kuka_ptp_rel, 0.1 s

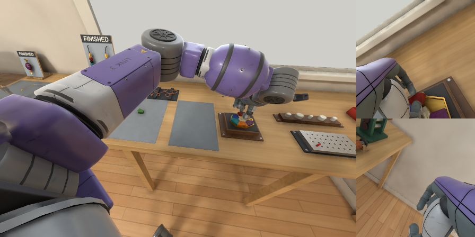R joints 153 78 -113 97 -118 88 -107, 505 -506 166, 0 0 -100, 56 -83 0, 16, tips 17 25 107, 17 69 108, 6 43 74, -10 40 66. L joints 124 21 -103 89 58 -89 111, 610 82 49, 4 -2 -100, -77 -63 -1, 6, tips 18 -32 107, 18 -61 108, 6 -45 63, -10 -43 56. Torso joints 394. Base. Head 40 46. Camera 160 52 393, 54 45 -71, 64 -77 0

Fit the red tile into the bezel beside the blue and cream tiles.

R: PTP_REL {A1 0.02, A2 0.01, A3 0.01, A4 0.06, A5 -0.01, A6 0.05, A7 0.03}
R: GRIP(16.6)
L: PTP_REL {A1 -0.16, A2 0.07, A3 -0.07, A4 0.06, A5 -0.17, A6 0.11, A7 0.10}
L: GRIP(0.0)
